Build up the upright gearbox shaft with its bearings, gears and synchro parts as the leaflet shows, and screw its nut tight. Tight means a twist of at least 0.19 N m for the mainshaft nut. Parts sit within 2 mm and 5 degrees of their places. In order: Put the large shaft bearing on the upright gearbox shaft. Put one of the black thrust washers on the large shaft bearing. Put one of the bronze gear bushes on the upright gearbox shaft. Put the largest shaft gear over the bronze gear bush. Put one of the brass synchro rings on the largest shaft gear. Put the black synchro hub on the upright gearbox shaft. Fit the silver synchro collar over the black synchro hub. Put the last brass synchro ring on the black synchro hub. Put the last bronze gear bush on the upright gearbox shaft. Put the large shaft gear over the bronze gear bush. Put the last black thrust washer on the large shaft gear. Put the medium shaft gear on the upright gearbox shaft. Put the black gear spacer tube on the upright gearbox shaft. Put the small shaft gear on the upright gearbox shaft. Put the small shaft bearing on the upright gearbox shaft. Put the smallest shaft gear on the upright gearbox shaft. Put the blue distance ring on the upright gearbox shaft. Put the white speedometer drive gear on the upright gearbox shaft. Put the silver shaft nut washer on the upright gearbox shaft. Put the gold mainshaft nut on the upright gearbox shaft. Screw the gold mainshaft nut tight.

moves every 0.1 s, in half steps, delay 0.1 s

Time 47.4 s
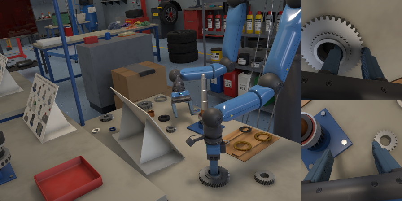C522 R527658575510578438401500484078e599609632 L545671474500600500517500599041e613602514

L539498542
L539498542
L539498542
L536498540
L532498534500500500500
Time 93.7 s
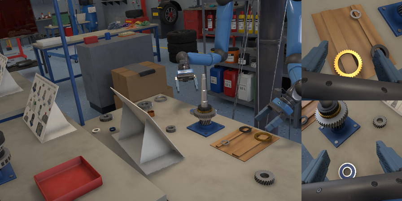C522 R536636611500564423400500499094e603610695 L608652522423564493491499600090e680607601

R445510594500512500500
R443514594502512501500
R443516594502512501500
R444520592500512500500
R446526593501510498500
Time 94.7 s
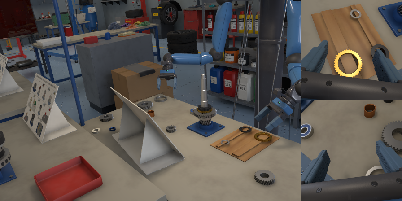C522 R507648662485564425402500520094e597610701 L608652522423564493491499600090e680607601

R459550572500508500500
R471546551502506501500
R484536528
R494520510
hold
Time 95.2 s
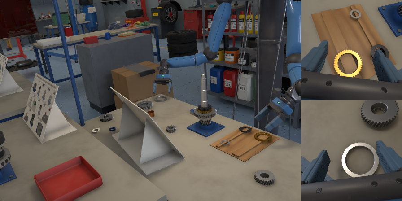C522 R499660676481564426403500525094e588608705 L608652522423564493491500600090e680607601

R500500500
hold
R498502499
R490512498
R482524497
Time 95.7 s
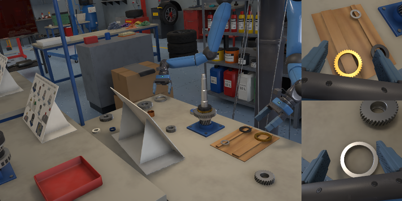C522 R499661676481564426403500525094e588608706 L608652522423564493491500600090e680607601

R486532497
R494532500
R499526502
R502520501
hold
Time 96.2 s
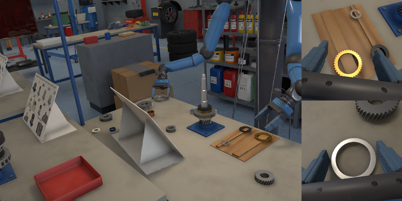C522 R496669676481564426403500525094e583606706 L608652522423564493491500600090e680607601

R500502500
hold
R500500500500500500481
hold
hold
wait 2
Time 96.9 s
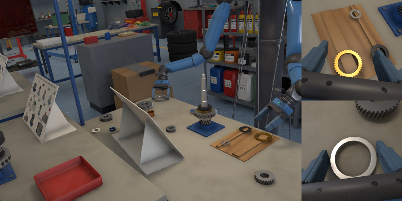C522 R496669676481564426403500525092e582606706 L608652522423564493491500600090e680607601

hold
hold
hold
R500484500
R500468500
R501458498
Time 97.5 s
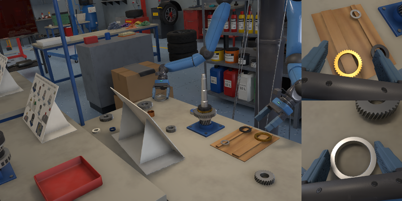C522 R496667676481564426403500525087e583606706 L608652522424564493491500600090e680607601

R505452493
R512442481
R518434466
R526428452
R530422445
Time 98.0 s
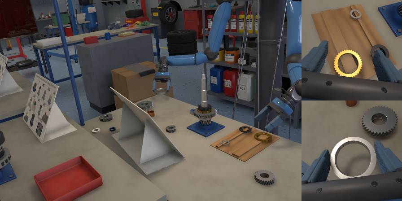C522 R499652670480565426403500526087e589608704 L608652522424564493491500600090e680607601

R533424440498498499500
R534428436498496499500
R537430435498494499500
R538434431500494500500
R538438427500492500500
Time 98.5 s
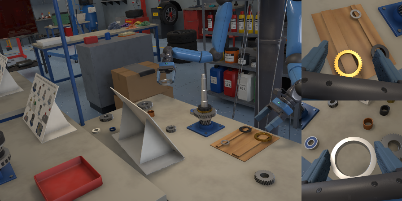C522 R509632653483565426403500523087e597610701 L608652522423564493491500600090e680607601

R538442425497490501500
R541446424497490501500
R542448422498490499500
R543448420498488499500
R543450420500488500500
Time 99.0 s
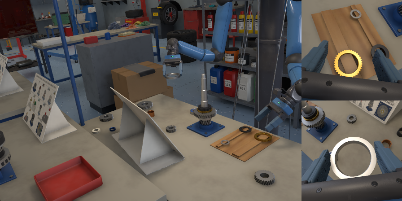C522 R520617631489565424401500514087e597610697 L608652522424564493491500600090e680607601

R543452420500488500500
R543454418498488499500
R541456417498490499500
R541456417500490500500
R541458417500490500500
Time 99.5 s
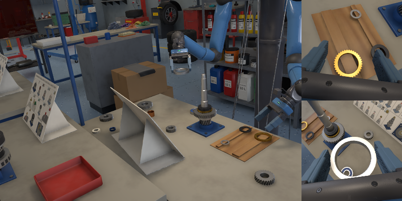C522 R531604608497565424400500504087e592608689 L608652522424564493491500600090e680607601

R542460416498490499500
R541464413497490501500
R541468413499492502500
R543472414500492500500
R544478412500492500500
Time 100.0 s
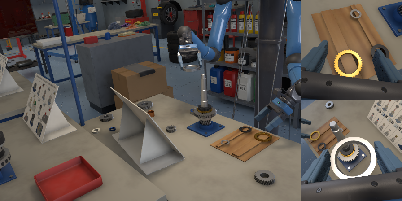C522 R542595583504565424400500495087e586604676 L608652522424564493491500600090e680607601

R540488415
R537496422498498499500
R530502441498498499500
R519506462
R509502482
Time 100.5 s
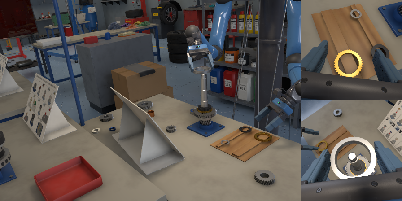C522 R552593562507564424400500491087e586599663 L608652522424564493491499600090e680607601

R503500497
hold
hold
R499506502
R497516501
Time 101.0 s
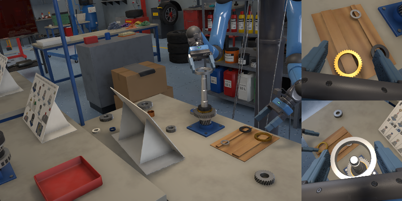C522 R553594561507564424400500491087e586598662 L608652522423564493491500600090e680607601

R499530502
R499544502
R499566502
R501586503
R502596501
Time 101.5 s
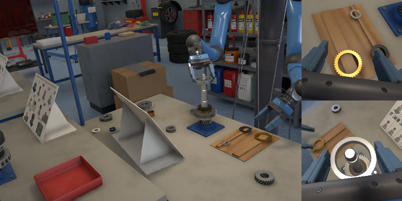C522 R552607561507564424400500491087e589601666 L608652522423564493491500600090e680607601

R502600501
R501594503
R499584502
R499562502
R501538503
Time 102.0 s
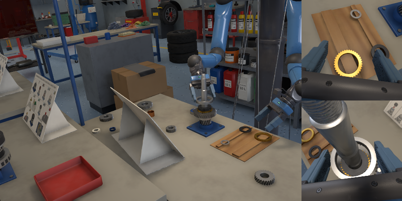C522 R552633561507564424400500491087e593604672 L608652522424564493491500600090e680607601

R501518503
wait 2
R500498500
hold
R500502500
R503504499
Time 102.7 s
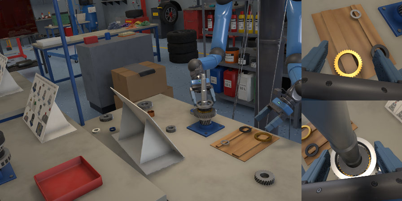C522 R552637561507564424400500491087e593604672 L608652522423564493491499600090e680607601

R503506499
R500506500
R500506500
R500508500
R499512502
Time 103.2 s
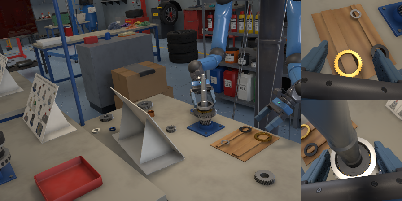C522 R553639561507564424400500491087e593604672 L608652522423564493491499600090e680607601

R499514502
R502508501
R502502501
hold
hold
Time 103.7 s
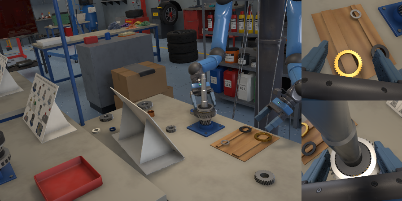C522 R553642561507564424400500491087e593604672 L608652522423564493491499600090e680607601

R500500500500500500510
hold
hold
hold
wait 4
R499490513 L501502503
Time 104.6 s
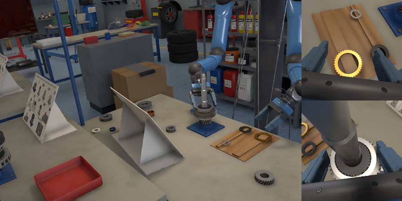C522 R553642561507564424400500491094e593604672 L608652522423564493491500600090e680607601

R498482527 L501506503
R494476541 L501506503
R491472550500500500463 L499506502
R479474558500504500500 L499506502
R463480561500508500500 L500508500
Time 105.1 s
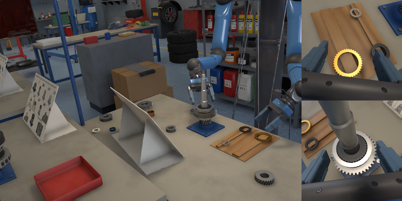C522 R551637570507564424400500491094e595607678 L608653523423564493491500600090e680608601

R444490560500512500500 L500510500
R426500557500516500500 L500510500
R413508551500522500500 L500512500
R409514544500524500500 L500512500
R414514539500526500500 L500508500
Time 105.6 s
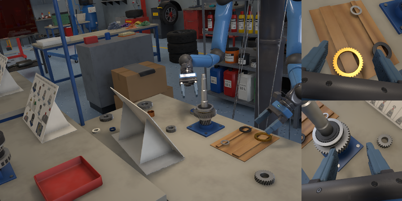C522 R535635586496564423400500505057e595608685 L608656523423564493491499600090e680607601

R420512533502526501500 L502506501
R438510525502520501500 L502508501
R457506517500514500500
R479504509 L500502500
R495500502
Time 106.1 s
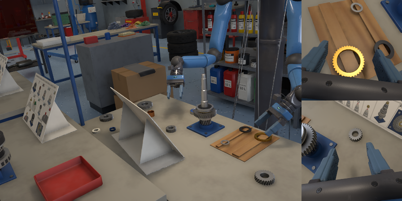C522 R516638594482564426403500524057e591607685 L608658523423564493491499600090e680607601

hold
hold
hold
L500514500
L500530500
L500530500
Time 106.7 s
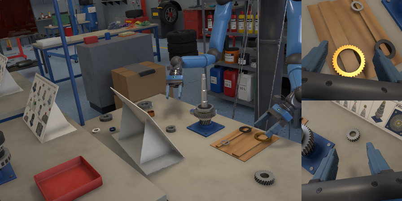C522 R515638595481564426403500525057e591607685 L608660523423564493491500600090e680607600

L500524500
L500518500
L502514501
L502508501
hold
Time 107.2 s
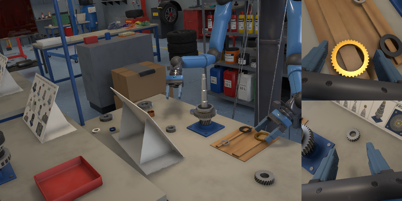C522 R515638595481564426403500525057e591607685 L608667523423564493491499600090e679607599

hold
L500500500500500500473
hold
hold
hold
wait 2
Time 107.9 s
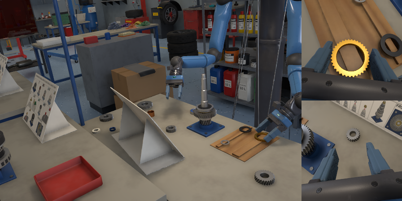C522 R515638595481564426403500525057e591607685 L608667523423564493491500600074e679607599

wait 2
L500482500
L499464502
L497450503
L491438505
L480422513500502500500
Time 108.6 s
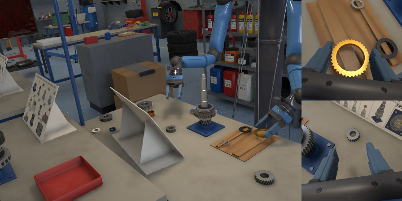C522 R515638595481564426403500525057e591607685 L608660523424564493491500600074e680607601

L467412519500504500500
L458406524500504500500
L454406529500504500500
L451408532500506500500
L447412535499506502500
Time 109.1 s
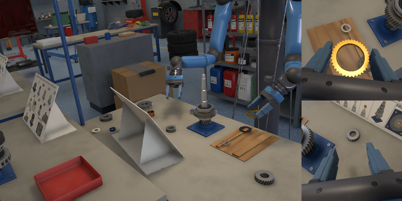C522 R515638595481564426403500525057e591607685 L599636529424565495493500600074e678608603

L445414541499506502500
L444418544502506501500
L440422547502508501500
L438424548499508502500
L435426550500508500500
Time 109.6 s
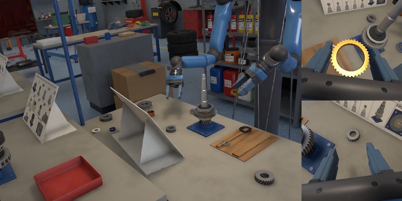C522 R515638595481564426403500525057e591607685 L584613540424565499499500600074e671606601

L431430548500508500500
L427436548499508502500
L424446551499508502500
L421464552500506500500
L424482551
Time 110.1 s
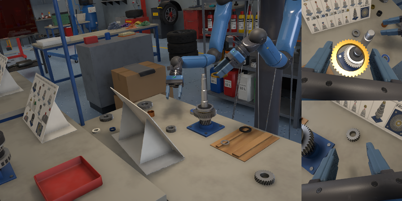C522 R515638595481564426403500525057e591607685 L564595554424564505506500600074e658601597

L438496542502502501500
L460504529
L482502512499500502500
L497500503
hold
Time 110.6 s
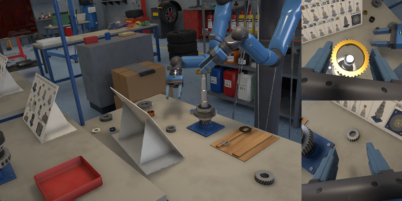C522 R515638595481564426403500525057e591607685 L549594564424564506508500600074e650598599

hold
L502506501
L501516503
L502530501
L502542501
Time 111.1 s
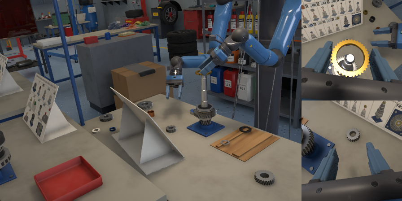C522 R515638595481564426403500525057e591607685 L550596564424564506508500600074e651599599

L500564500
L500584500
L502596501
L502598501
L502594501
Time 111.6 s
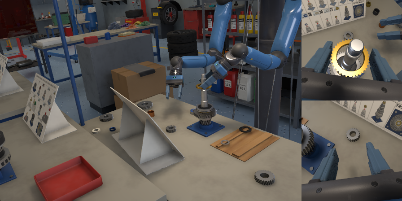C522 R515638595481564426403500525057e591607685 L550615564424564506508500600074e657603603

L502584501
L502562501
L502540501
L502518501
hold
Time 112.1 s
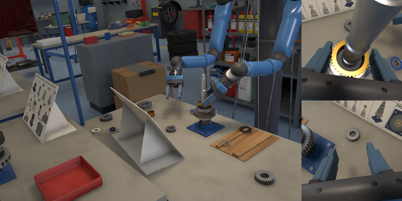C522 R515638595481564426403500525057e591607685 L550636564424564506508500600074e660604606

L500498500
hold
L500500500
L500504500
L500508500
L502510501
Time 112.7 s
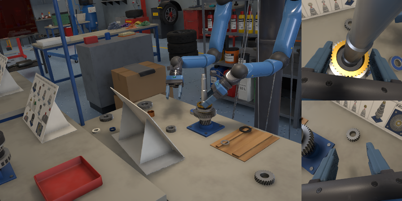C522 R515638595481564426403500525057e591607685 L550637564424564506508500600074e660604606

L502510501
hold
hold
L500500500500500500516
hold
hold
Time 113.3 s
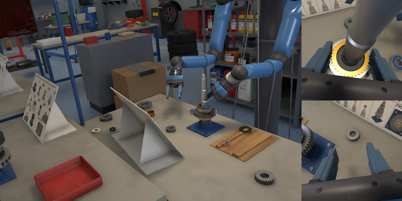C522 R515638595481564426403500525057e591607685 L550639564423564506508500600074e661604606

hold
hold
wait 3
R488500508500504500500 L513492501
R474502516500508500500 L526484500
R463502522500512500500 L540476497
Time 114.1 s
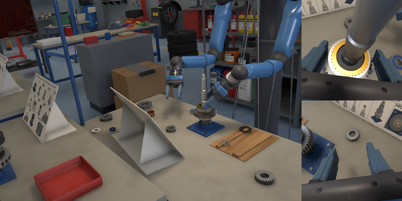C522 R514638595480564426404500526057e590607685 L551638564423564506508500600090e661605606

R453504526500514500500 L551472497500502500478
R445506530500516500500 L568476503499504497500
R440508532500518500500 L582484511499506497500
R440516532500520500500 L590494518500510496500
R442518533499520502500 L594502524500514494500
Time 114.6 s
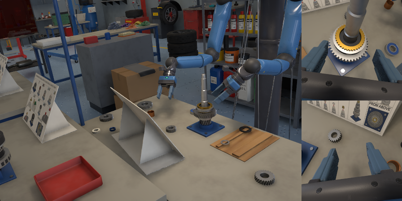C522 R501640603470564429408501539057e586606685 L567632565424565508510500599084e672608611

R445524534502516501500 L594508529500516494500
R445530534502514501500 L593514531500518494500
R451532532500512500500 L593518533500520494500
R456536530500512500500 L593518533499522493500
R464536525500510500500 L587516530499522493500
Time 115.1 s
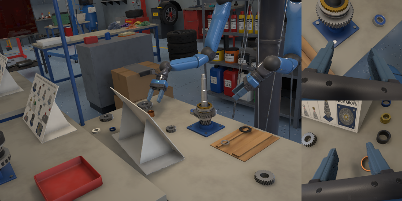C522 R485648612460564435415501552057e580604685 L593634572430569518525500597068e685611621

R478534517500506500500 L579514529498522495500
R487528510 L560512522498518495500
R494520504 L542508514500512496500
R499512502 L521504506
R500504500
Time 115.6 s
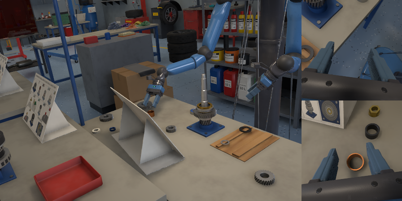C522 R479656616457564437417501556057e576602685 L612638578437573528541500591068e691611628

hold
hold
R500520500
R500538500
R500542500
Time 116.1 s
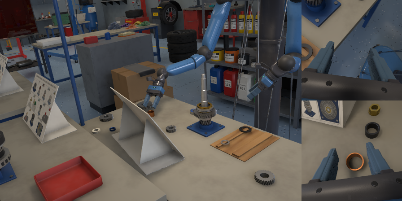C522 R479658616457564437418500557057e576602685 L613638578438573529542500591068e691611628

R500538500
R499530502
R499520502
R500510500
hold
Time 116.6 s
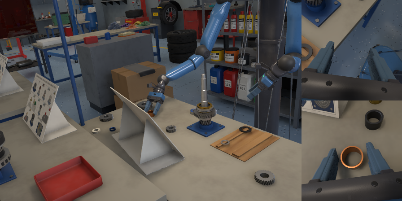C522 R479668616457564437418501557057e572600683 L613638578438573529542500591068e691611628

hold
R500498500500502500472
hold
hold
hold
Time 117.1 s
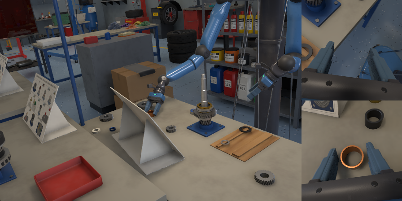C522 R479668616456564437418500557056e572600683 L613638578438573529542500591068e691611628

hold
hold
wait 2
R500484500
R502468501
R503456499
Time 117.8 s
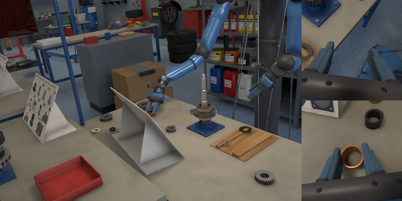C522 R479667616456564437418500557041e573600684 L613638578438573529542500591068e691611628

R506450496500498500500
R518438488500496500500 L502500501
R530428478500494500500
R540422471500492500500
R546418465500490500500
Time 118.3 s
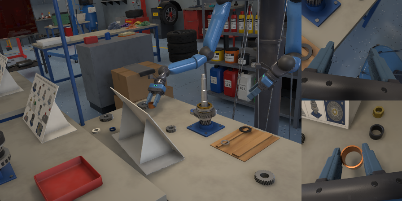C522 R483652614458565436417500555041e579603685 L613638578438573529542500591068e691611628

R552418461499488502500
R556424456498484499500
R560428453498480499500
R561432449500476500500
R565436446500474500500
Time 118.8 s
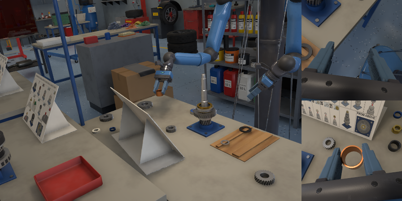C522 R497630603466564431410500544041e585605684 L613638578438573529542500591068e691611628

R567436445498472499500
R569440446498472499500
R571440446500472500500
R570440448500474500500
R569440450500476500500
